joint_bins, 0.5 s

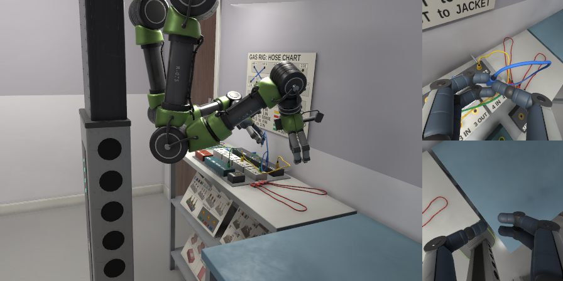R joints 28 -14 141 29 -110 100, 357 -341 1063, 12 -31 -94, -48 -85 21, 16, tips 0 -17 130, 12 16 131, -12 16 130. L joints 8 3 100 64 -108 43, 530 105 999, 46 -54 -71, -68 -73 12, 0, tips 0 7 129, 12 -13 132, -12 -2 128. Torso joints 744. Base. Camera -235 -1015 1334, 41 88 -24, 91 -42 3

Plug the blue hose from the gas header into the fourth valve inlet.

127 129 127 128 128 128 32 128 128 128 128 128 128 128 128 128 145 113 108 124 125 98 0 128 124 126 128 131 126 128 130 127 128 128 128 128
